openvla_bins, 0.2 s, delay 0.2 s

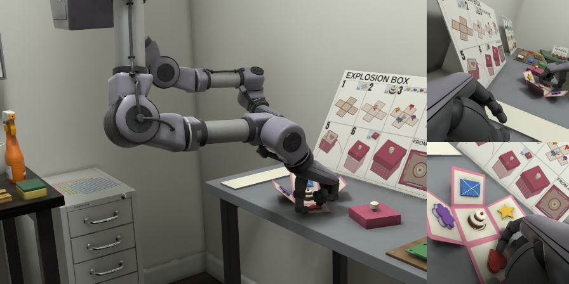R 232 159 1320, 5 97 23, 80 -18 57, 22, tips 16 21 108, 23 72 109, 5 43 74, -11 40 66, -27 37 59. L 161 -3 1694, -24 81 -54, -91 -1 40, 0, tips 15 -35 124, 21 -58 126, 5 -43 75, -11 -40 66, -27 -38 60. Base. Camera 478, -5 -97 -24

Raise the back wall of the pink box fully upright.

128 128 128 128 128 128 59 128 128 128 128 128 128 128 128 128 128 128 128 128 128 128 128 128 128 128 128 128 2 128 128 128 128 128 128 128 128 128 128 128 128 128 128 128 128 128 128
